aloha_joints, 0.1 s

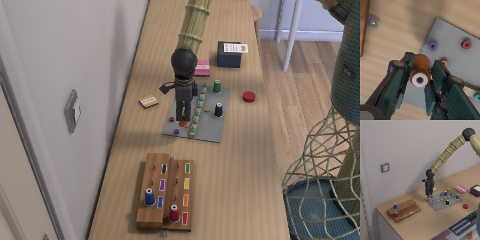R joints 128 23 25 108 -58 -40 70, 712 -186 125, 0 0 -100, -36 -93 0, 26. Torso joints 694. Base. Camera 1066 863 1080, -23 -71 -67, -95 31 0
[2.227, 0.396, 0.430, 1.882, -1.009, -0.704, 1.219, 0.24, 0.694, 0.000, 0.000, 0.000]

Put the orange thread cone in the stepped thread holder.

[2.186, 0.327, 0.491, 1.817, -0.971, -0.726, 1.244, 0.19, 0.695, 0.000, 0.000, 0.000]
